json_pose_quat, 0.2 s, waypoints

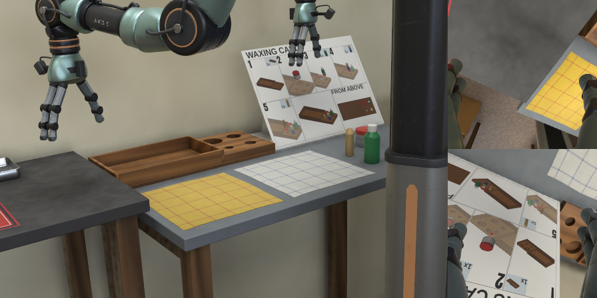R 324 -448 247, 0 0 -100, 1 100 0, 126, tips 0 -74 146, 12 72 147, -12 72 147. L 544 237 206, 0 0 -100, 0 -100 0, 126, tips 0 75 145, 12 -74 147, -12 -74 147. Base. Camera -374 1144 510, 50 -82 -29, -86 -51 -5
{"right": {"position": [0.324, -0.448, 0.247], "rotation": [0.002, -0.007, -1.000, -0.001], "gripper": 0.126, "thumb": [0.000, -0.074, 0.146], "index": [0.012, 0.072, 0.147], "middle": [-0.012, 0.072, 0.147]}, "left": {"position": [0.544, 0.237, 0.206], "rotation": [0.001, -1.000, 0.000, 0.001], "gripper": 0.126, "thumb": [0.000, 0.075, 0.145], "index": [0.012, -0.074, 0.147], "middle": [-0.012, -0.074, 0.147]}, "base": [0.000, 0.000, 0.000]}

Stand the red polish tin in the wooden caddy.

{"right": {"position": [0.310, -0.451, 0.226], "rotation": [0.009, -0.125, -0.992, 0.001], "gripper": 0.096, "thumb": [0.000, -0.058, 0.146], "index": [0.012, 0.052, 0.147], "middle": [-0.012, 0.052, 0.147]}, "left": {"position": [0.545, 0.237, 0.206]}, "base": [0.001, 0.000, 0.000]}
